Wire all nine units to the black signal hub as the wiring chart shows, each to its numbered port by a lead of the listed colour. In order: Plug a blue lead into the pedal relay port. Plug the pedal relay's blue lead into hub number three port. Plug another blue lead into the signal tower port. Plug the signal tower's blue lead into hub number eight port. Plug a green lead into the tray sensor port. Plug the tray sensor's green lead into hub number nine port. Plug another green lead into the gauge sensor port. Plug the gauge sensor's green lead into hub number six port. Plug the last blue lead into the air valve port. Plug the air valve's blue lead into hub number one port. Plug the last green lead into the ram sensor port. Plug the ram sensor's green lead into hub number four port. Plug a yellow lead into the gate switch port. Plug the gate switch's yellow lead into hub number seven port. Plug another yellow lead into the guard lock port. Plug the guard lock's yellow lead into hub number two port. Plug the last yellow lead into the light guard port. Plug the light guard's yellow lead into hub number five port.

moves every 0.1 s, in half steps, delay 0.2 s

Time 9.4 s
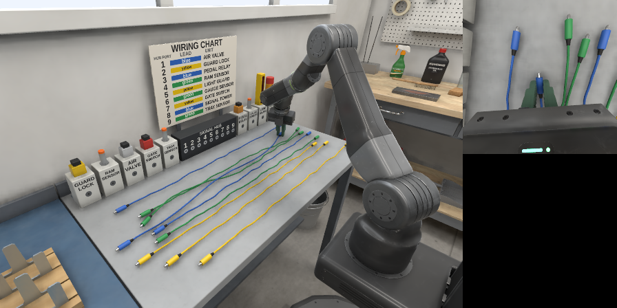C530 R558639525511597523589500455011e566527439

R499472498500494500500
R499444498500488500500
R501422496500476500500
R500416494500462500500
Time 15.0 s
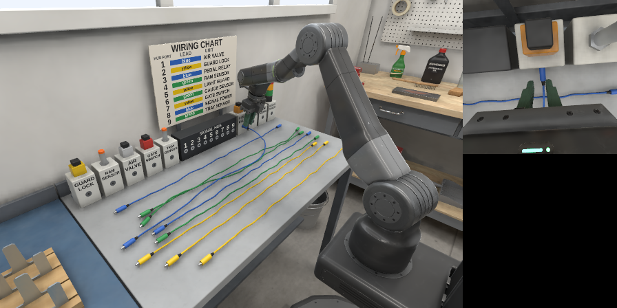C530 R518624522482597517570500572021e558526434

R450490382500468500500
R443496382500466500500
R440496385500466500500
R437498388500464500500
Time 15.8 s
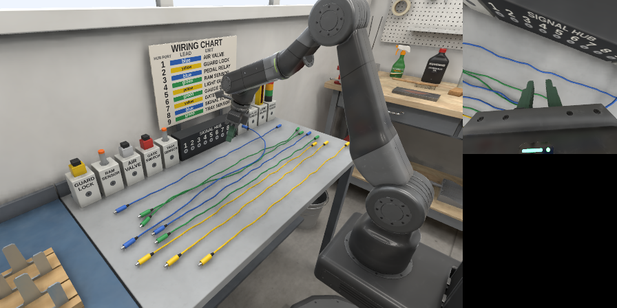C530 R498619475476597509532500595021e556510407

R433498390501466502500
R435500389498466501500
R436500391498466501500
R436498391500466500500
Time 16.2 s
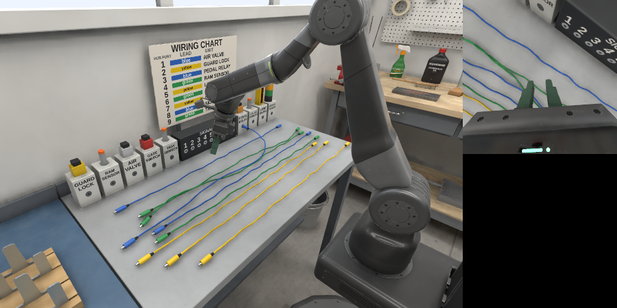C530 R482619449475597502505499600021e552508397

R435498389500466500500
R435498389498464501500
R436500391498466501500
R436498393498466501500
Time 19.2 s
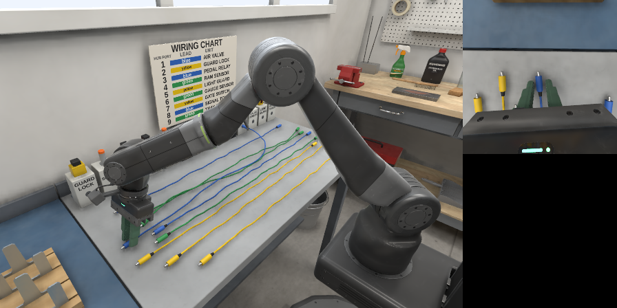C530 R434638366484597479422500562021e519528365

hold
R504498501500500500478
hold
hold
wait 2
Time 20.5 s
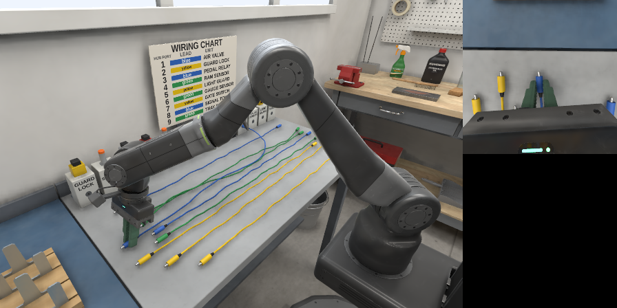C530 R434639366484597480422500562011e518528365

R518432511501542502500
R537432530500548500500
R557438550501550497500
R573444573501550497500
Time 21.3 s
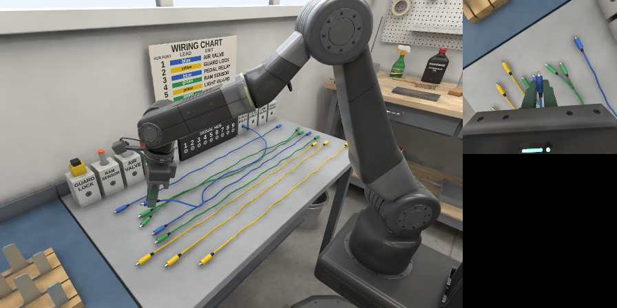C530 R447616379476597491465500594011e541510368

R565500613501550497500
R560508615502550499500
R555512619501550502500
R549518621501550502500
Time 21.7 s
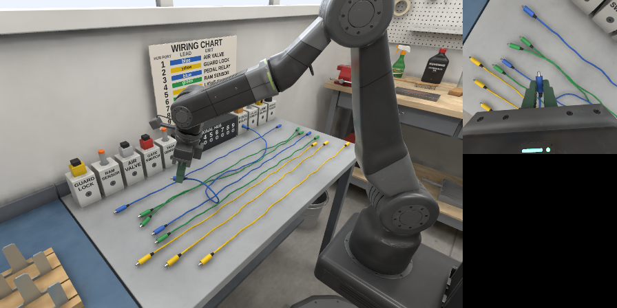C530 R464613404477597501506500600011e550505375

R543522621503550503500
R536526621503550503500
R529528623503550501500
R521530624503542501500
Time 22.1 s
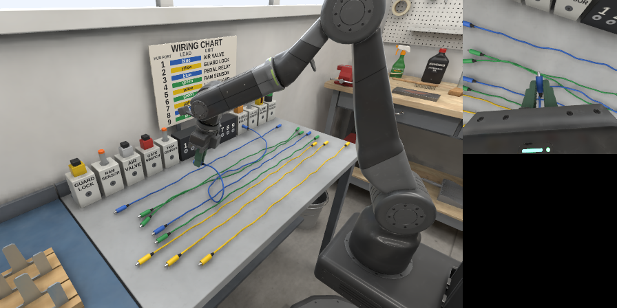C530 R474617429477597510542501591011e551505384

R512532623502532499500
R500532618502518499500
R490532607
R484528584
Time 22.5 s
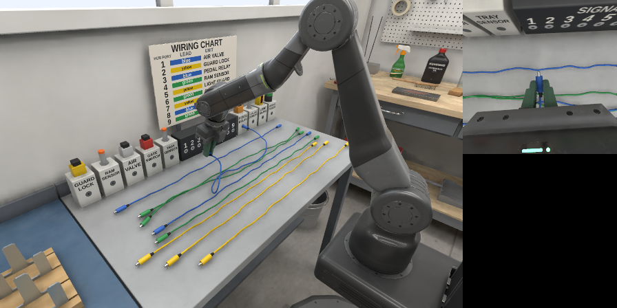C530 R479623456481597517568500573011e546511396

R484522558501500502500
R489512529
R496504508
hold
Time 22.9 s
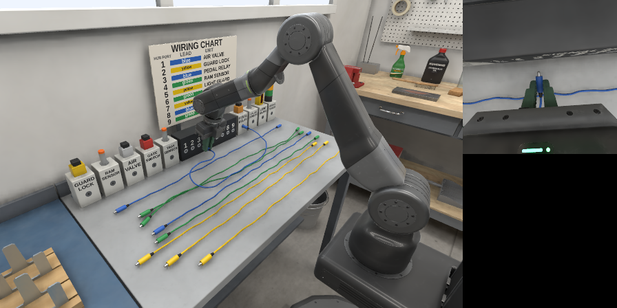C530 R476629474482597518570500571011e539520408

hold
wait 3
R499498498
hold
hold
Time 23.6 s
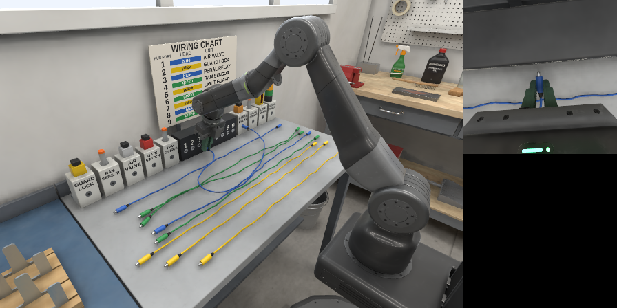C530 R475630475481597518570500571011e538521409

hold
R497500505
R491500510
R489500512
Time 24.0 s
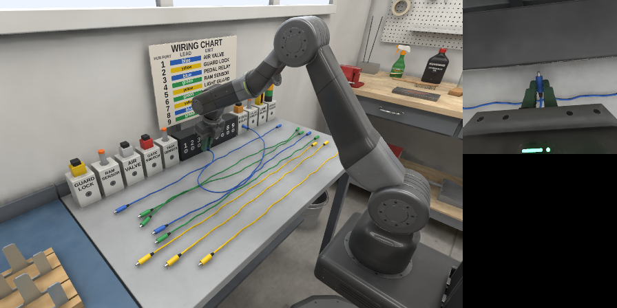C530 R475630475481597518570500571011e538521409

R489498512
R489498512
R487498513
R486498515
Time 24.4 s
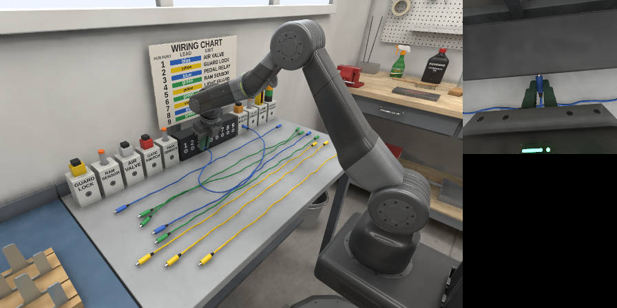C530 R472630477481597518570500571011e537523410

R484498516
hold
R492498509
R497498505
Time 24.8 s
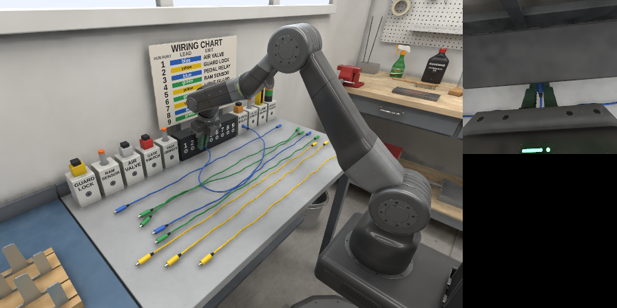C530 R471630479482597517570500571011e535525412

R501498502
hold
hold
hold
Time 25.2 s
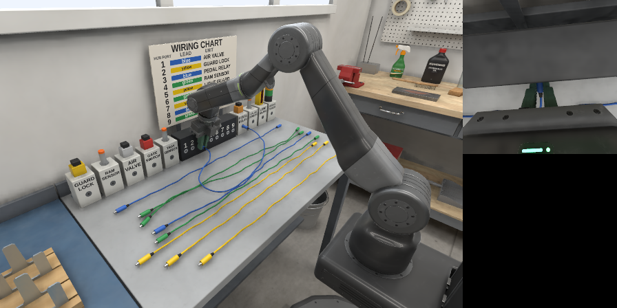C530 R471630479482597517570501572011e535525411

R502498499500500500500
hold
hold
hold
R502498499500500500510
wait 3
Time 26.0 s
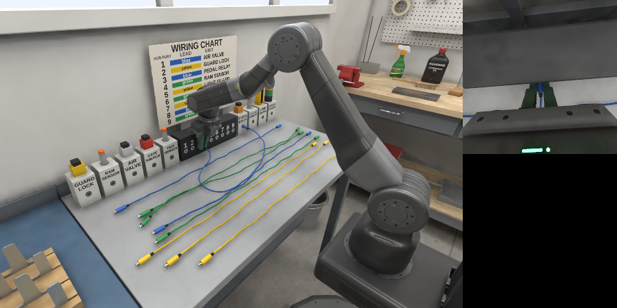C530 R471630479482597517570501572011e535525411

R502496499
R508476493503500501500
R517448488
R540424487503508501500
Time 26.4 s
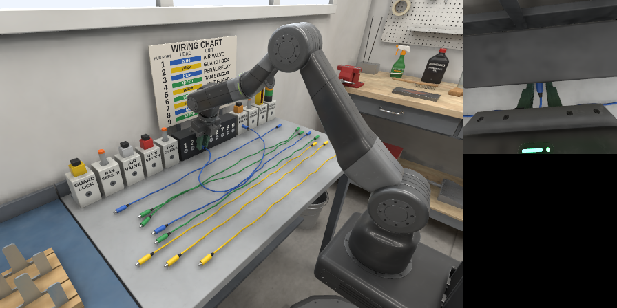C530 R471630479482597517570501572021e535525411

R564418495500518500500
R587436515500532500500
R603462537500542500500
R611486555499546498500
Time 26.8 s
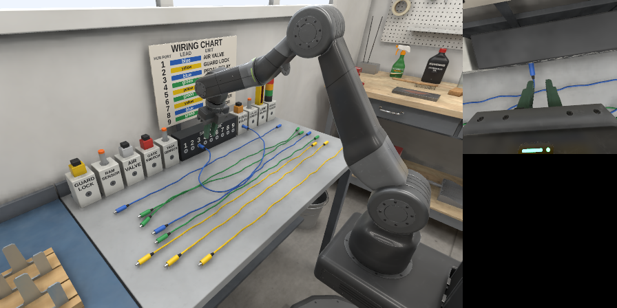C530 R479617477482596520574500567021e544516406

R608496565497546499500
R600502576500546500500
R594506584500546500500
R587508589500546500500
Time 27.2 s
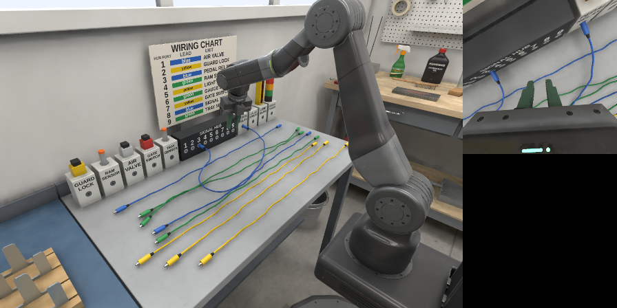C530 R501612488489597523592500540021e554511408

R584508592502548499500
R584508592501548497500
R584510592499546498500
R584512592500546500500
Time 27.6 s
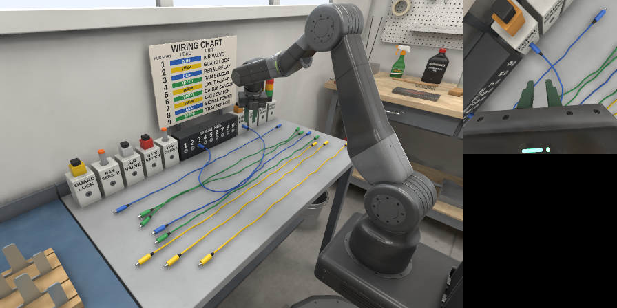C530 R522614509499597526600501502021e558515418

R584512592502546499500
R582522588502546499500
R582534582502546499500
R579550571502544499500
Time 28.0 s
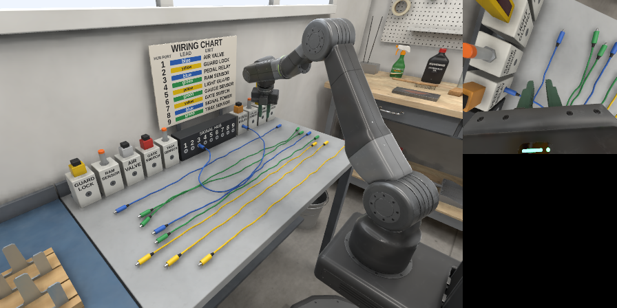C530 R539617530508597524595500468021e561523432

R573558560502544499500
R557552544500538500500
R539538529500528500500
R522520514502516499500
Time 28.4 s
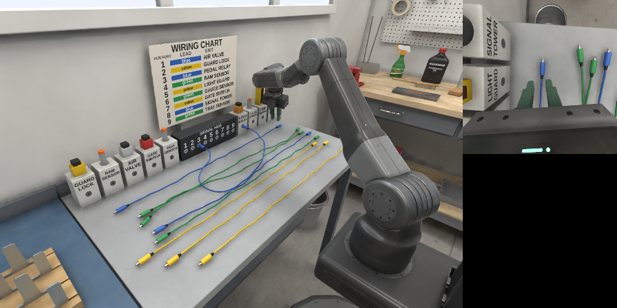C530 R556628544516597520579500439021e564536447

hold
hold
hold
hold
hold
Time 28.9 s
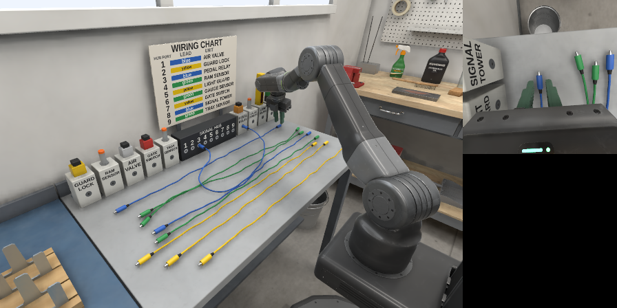C530 R560632547518597519573500431021e565542452

hold
R499496496
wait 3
R499512498
R499526496500502500500
R499530496
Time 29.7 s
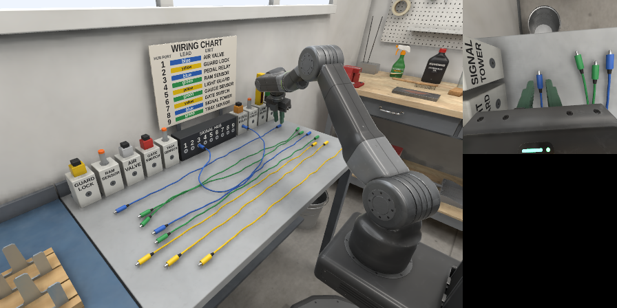C530 R559632547518597519573500432021e565542451

R499524496
R501516496
R501508497
hold
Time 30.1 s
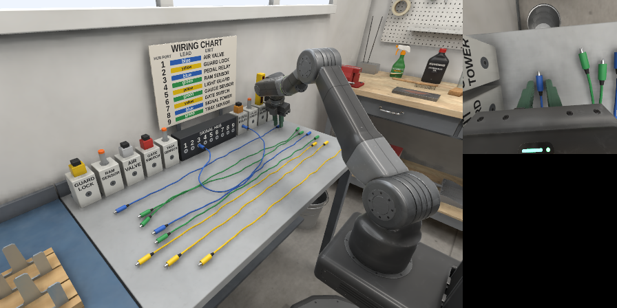C530 R559638547518597519572500431021e564544453

R499500498500500500479
hold
hold
hold
R501500497
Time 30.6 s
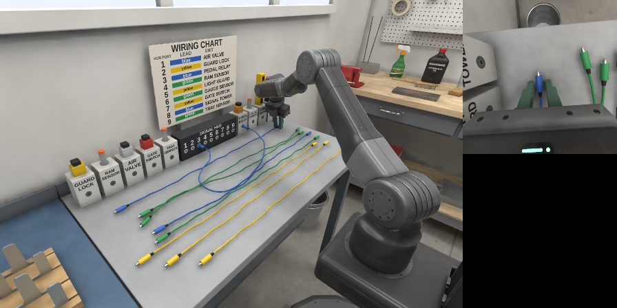C530 R559639547518597518572500431021e564545453

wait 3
R501474497500494500500
R501446497500486500500
R501424497502472499500
R503422497500458500500
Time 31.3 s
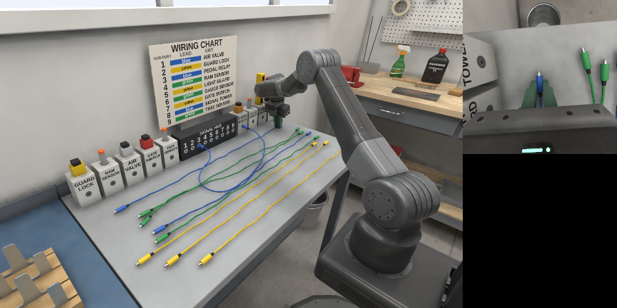C530 R559638547518597518573500431011e564544453

R507424496500452500500
R511432494500452500500
R515446495500450500500
R521460495500450500500
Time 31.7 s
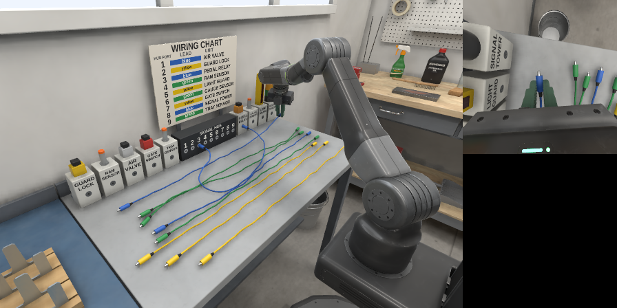C530 R560622547512597523589500454011e568535447

R530478501500450500500
R530490507500450500500
R522504522500450500500
R508512535500450500500
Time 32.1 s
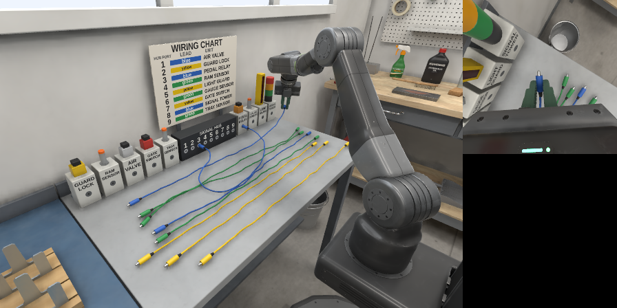C530 R564613547503597526599500490011e574529444

R494522540500450500500
R483526537501450502500
R479530530503450501500
R479532526502450499500
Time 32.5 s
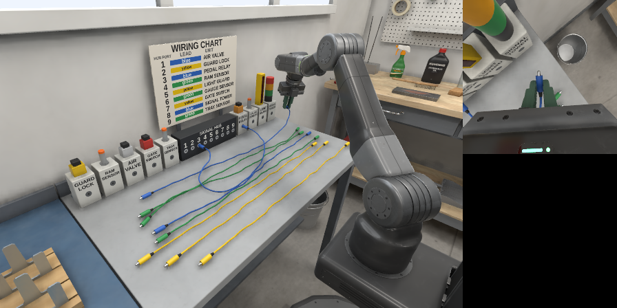C530 R567615553494597525598500522011e577535450

R484534520500452500500
R487536517500456500500
R489536510503470501500
R489532506503482501500
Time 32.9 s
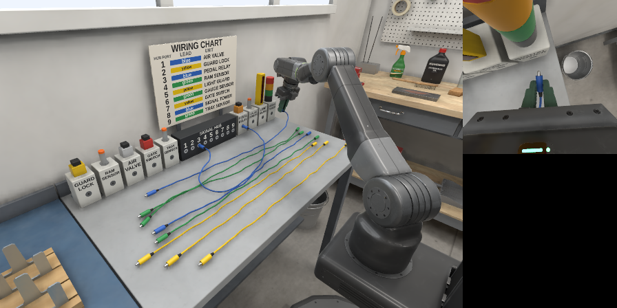C530 R563622559486597521583500556011e576545457

R494520502500492500500
hold
hold
hold
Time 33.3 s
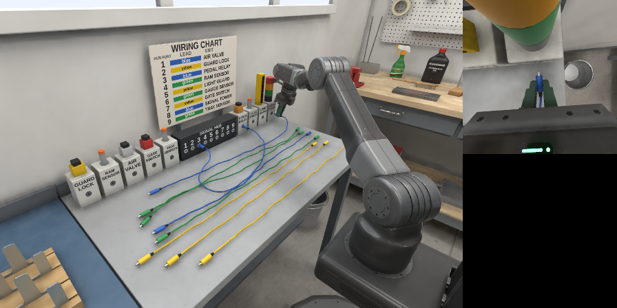C530 R560630562481597518570500571011e576552461

R495496504499500498500
R488496508497500497500
R486498509
R489498510
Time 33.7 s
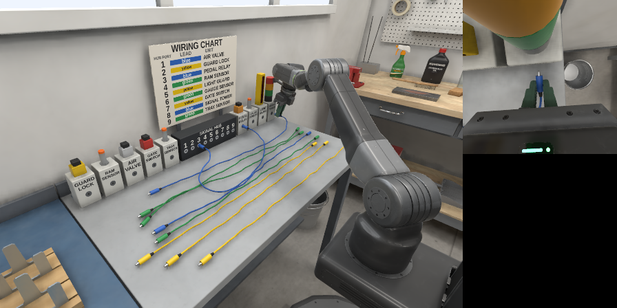C530 R560630563482597518570500571011e576553461

R489498510
R489498510
R487498511
R485498513
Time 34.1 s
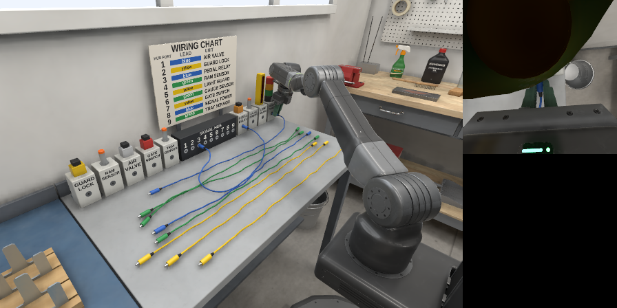C530 R557630565483597516570501572011e574559464

R487498513
R492498507
R497498503
R499498498
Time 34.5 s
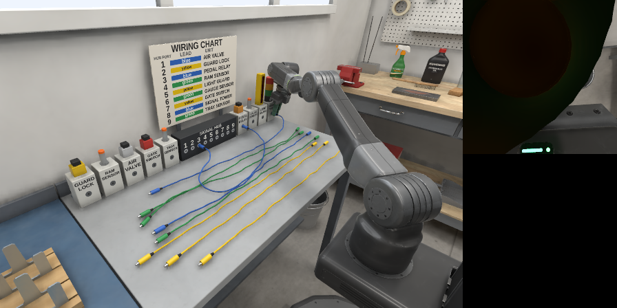C530 R556630566483597515570501572011e573563465

hold
R499498498
hold
hold
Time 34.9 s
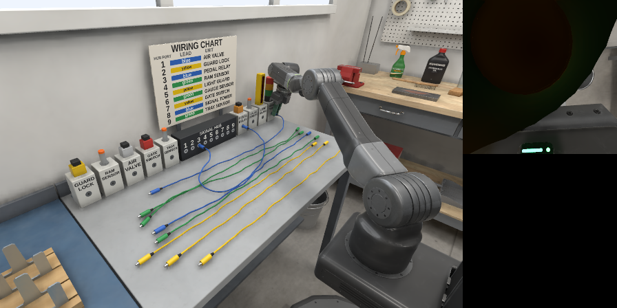C530 R556630566483597516570501571011e573561465

R501496497
hold
R501496497500500500500
hold
R499498498500500500510
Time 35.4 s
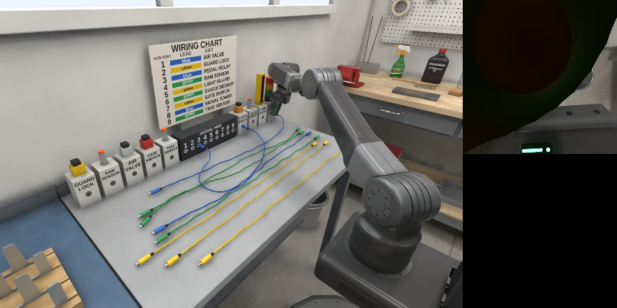C530 R556630566483597516570501571011e573561464

hold
hold
hold
hold
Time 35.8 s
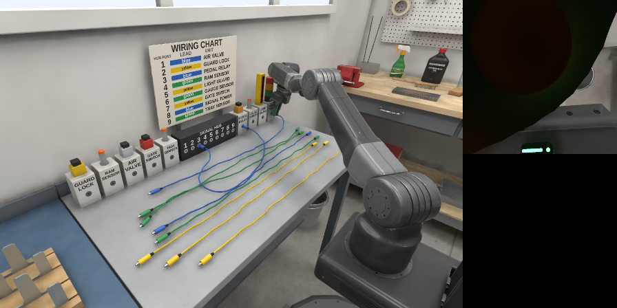C530 R556630566483597516570501572011e573561465

R501498496
R504486492
R512458485502500499500
R514430468502498499500
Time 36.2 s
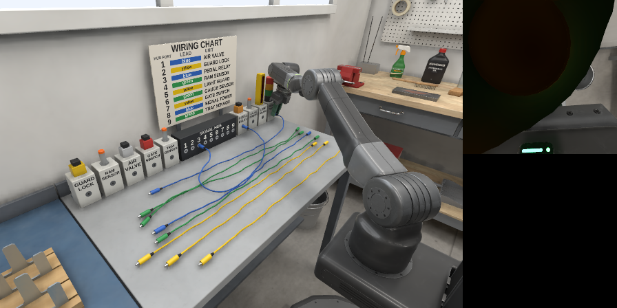C530 R556630566483597516570501571021e573561465

R507414441502492499500
R491422417500484500500
R469448394500478500500
R451476386500474500500
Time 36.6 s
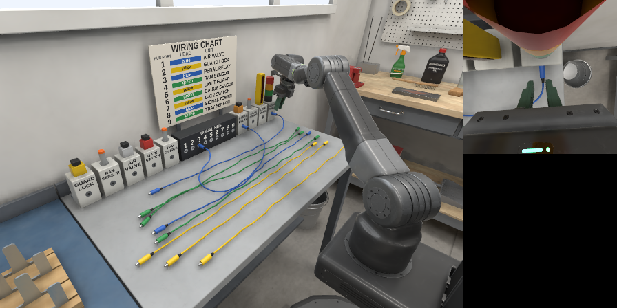C530 R558621562483597517569500572021e575547458

R435490383500472500500
R424496388498470501500
R416498395498470501500
R412498401500472500500
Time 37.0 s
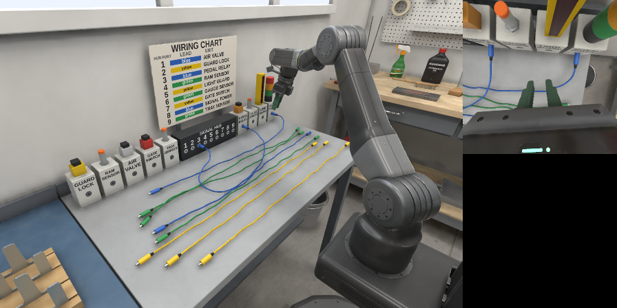C530 R549611537479597514554499584021e573526441

R410498402500472500500
R408498402500472500500
R409500404498472501500
R409500404499472503500
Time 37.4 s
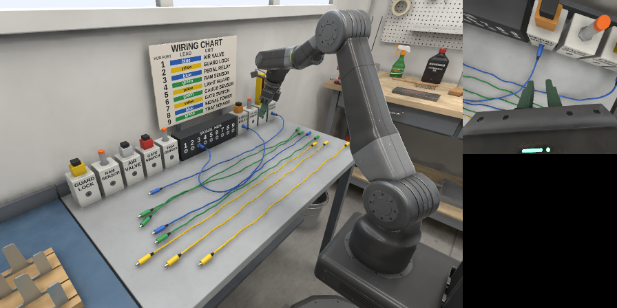C530 R533611518477597510537499593021e567517428

R409500404501472502500
R407498405500472500500
R409500404498472501500
R409500406499470503500
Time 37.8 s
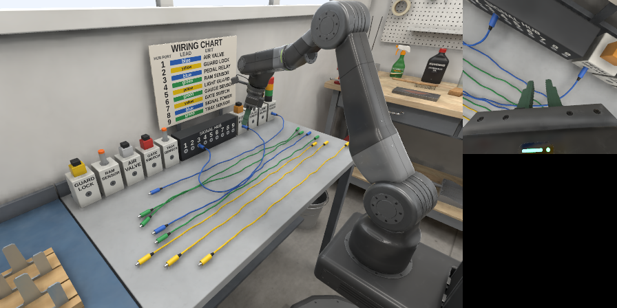C530 R511612496475597504515499599021e561513418

R409498406501470502500
R409498404500472500500
R409500404498472501500
R409500406498472501500
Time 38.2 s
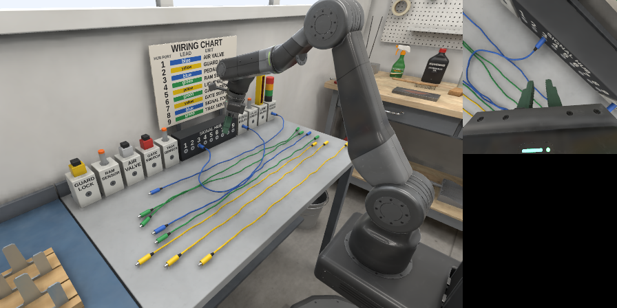C530 R493612478474597499496500600021e554512409

R409500406501472502500
R409500406501472502500
R411500405498472501500
R412508407498472501500
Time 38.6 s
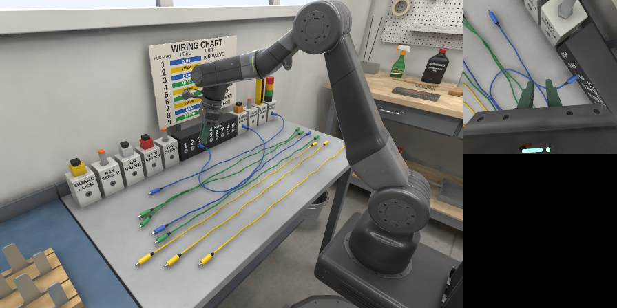C530 R471612456476597493473500596021e545513402

R414522409501472502500
R422542412501472502500
R433562419498472501500
R444572432498474501500
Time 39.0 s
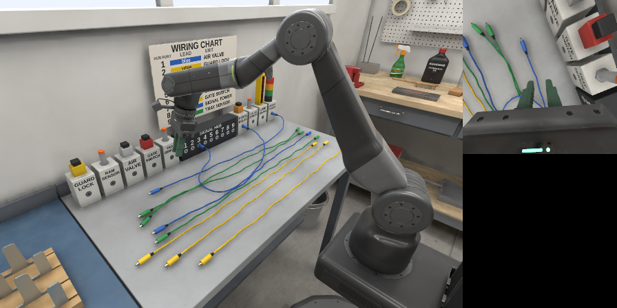C530 R452615436477597489453500588021e535518395

R457566447499478503500
R473546463501484502500
R490522482501492502500
hold
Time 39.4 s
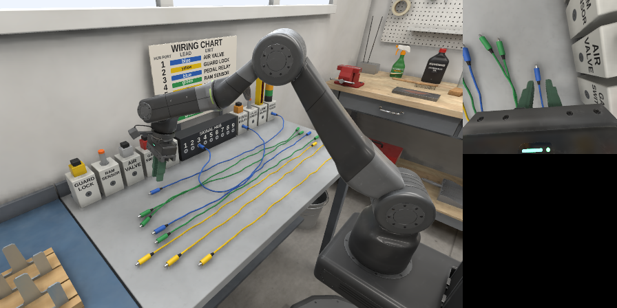C530 R439629421480597484437500578021e523527391

hold
hold
hold
hold
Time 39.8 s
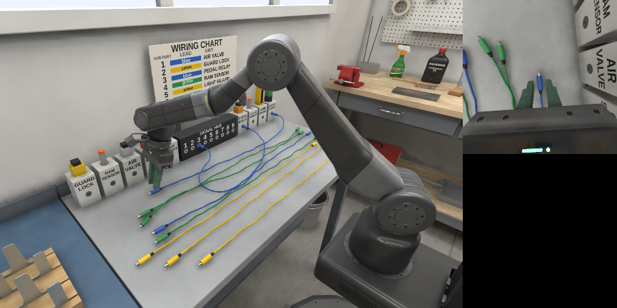C530 R437632419480597483435500576021e521529390

R505498503
hold
hold
hold
R503512501
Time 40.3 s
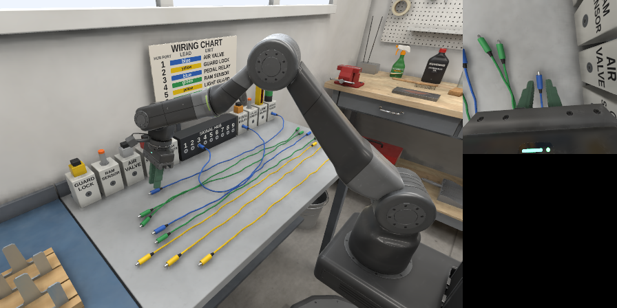C530 R438632419480597483435500576021e521529391

R504524501
R504530501
R504524501500498500500
R503516501
R502506499500500500500
